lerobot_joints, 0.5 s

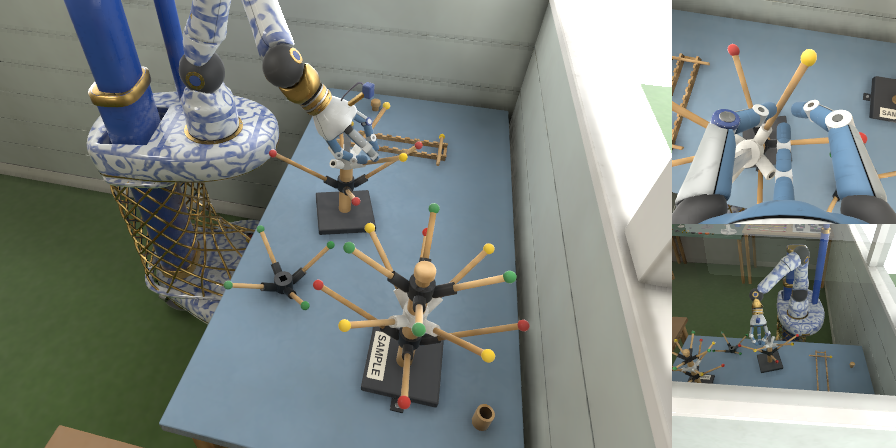R joints 3 17 -51 114 68 49 23, 489 -280 236, 67 2 -74, -35 -87 -34, 21, tips 0 -18 147, 16 9 147, -16 9 147. Torso joints 457. Base. Camera 469 -1070 819, -4 70 -71, 100 7 1
{"j1.pos": 3.3, "j2.pos": 16.8, "j3.pos": -51.2, "j4.pos": 113.9, "j5.pos": 68.3, "j6.pos": 49.0, "j7.pos": 23.4, "grip.pos": 15, "thumb_x.pos": 0.0, "thumb_y.pos": -18.4, "thumb_z.pos": 146.7, "index_x.pos": 15.7, "index_y.pos": 9.1, "index_z.pos": 146.9, "middle_x.pos": -16.4, "middle_y.pos": 9.1, "middle_z.pos": 146.6, "t1.pos": 457.1, "forward.pos": 0.0, "left.pos": 0.0, "turn_left.pos": 0.0}

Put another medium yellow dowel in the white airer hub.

{"j1.pos": -0.9, "j2.pos": 13.1, "j3.pos": -52.8, "j4.pos": 112.0, "j5.pos": 59.3, "j6.pos": 48.2, "j7.pos": 27.9, "grip.pos": 15, "thumb_x.pos": 0.0, "thumb_y.pos": -18.7, "thumb_z.pos": 147.2, "index_x.pos": 16.1, "index_y.pos": 9.2, "index_z.pos": 147.1, "middle_x.pos": -16.1, "middle_y.pos": 9.2, "middle_z.pos": 146.9, "t1.pos": 457.1, "forward.pos": 0.2, "left.pos": 0.0, "turn_left.pos": 0.0}
